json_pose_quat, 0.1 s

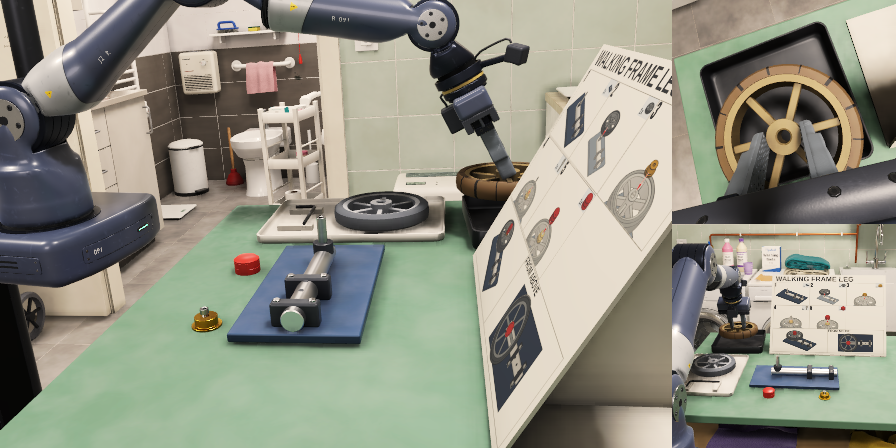R 785 122 946, 43 7 -90, 17 -98 0, 34. Base. Camera 869 -825 1170, -33 89 -30, 94 32 -7
{"arm": {"position": [0.785, 0.122, 0.946], "rotation": [0.019, -0.971, -0.085, -0.221], "gripper": 0.034}, "base": [0.000, 0.000, 0.000]}

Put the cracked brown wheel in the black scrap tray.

{"arm": {"position": [0.813, 0.134, 0.930], "rotation": [0.020, -0.970, -0.085, -0.225], "gripper": 0.000}}
